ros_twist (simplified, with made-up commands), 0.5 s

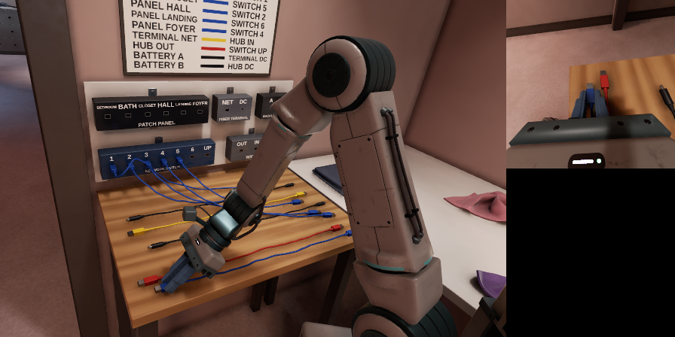R 455 -153 16, 59 39 -71, 54 -84 -1, 14. Base. Camera 300 335 555, 2 -89 -45, -99 -8 11

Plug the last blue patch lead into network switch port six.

twist: {linear: {x: -0.018, y: -0.012, z: 0.060}, angular: {x: 0.00, y: 0.01, z: -0.17}}
gripper: {position: 0.000}
cmd_vel: {linear: {x: 0.000, y: 0.000}, angular: {z: 0.000}}
